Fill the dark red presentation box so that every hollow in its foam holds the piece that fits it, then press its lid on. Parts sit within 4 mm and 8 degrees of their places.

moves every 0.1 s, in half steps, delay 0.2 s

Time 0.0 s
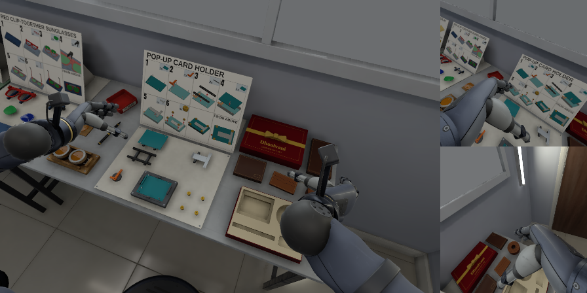C555 R555617312498568573599511492096t515488623i521606624m504606625r487607622l472604602e569567210 L431627359569565532546496411096t515512623i521394624m504394625r487393622l472396602e339635315

hold
B505500496
B519500485
B534499472
R507506510 L508506512 B542499465
B541499467
B531499475
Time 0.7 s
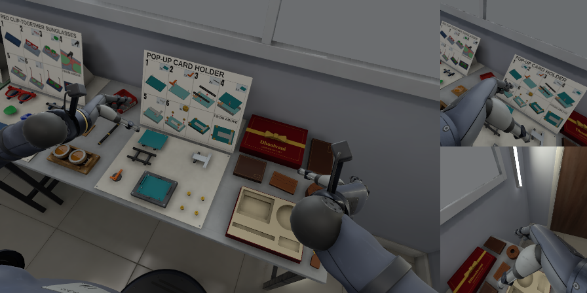C555 R563616314503568574599511487096t515488623i521606624m504606625r487607622l472604602e571567212 L441627368571565529540496409096t515512623i521394624m504394625r487393622l472396602e346635326

hold
R490492487 L489492486
hold
hold
hold
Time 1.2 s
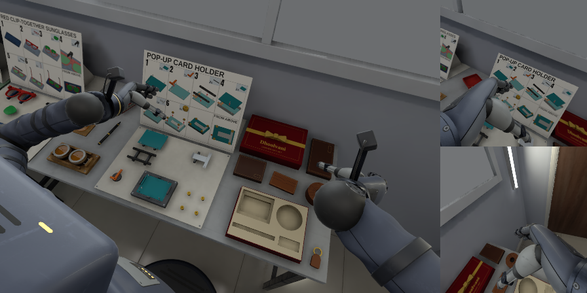C555 R573617316506568573598511481096t515488623i521606624m504606625r487607622l472604602e574568214 L454627377572565524535496406096t515512623i521394624m504394625r487393622l472396602e358635345

R507506508 L507504508
hold
hold
hold
hold
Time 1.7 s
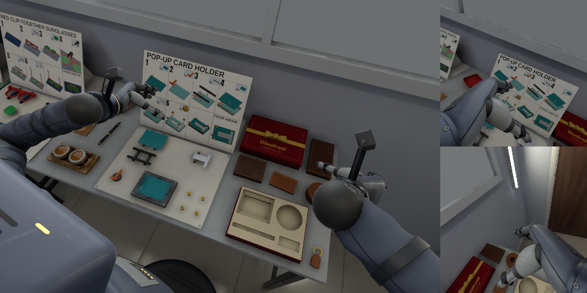C555 R573617317506568573598511481096t515488623i521606624m504606625r487607622l472604602e574567214 L454627378572565524535496406096t515512623i521394624m504394625r487393622l472396602e358635344

hold
Li499500500m500507500r500502500
Li497500500m500533494r500520501l501508504
Li495500500m501555473r501551487l503537506
Lm502549457r502561457l507561486
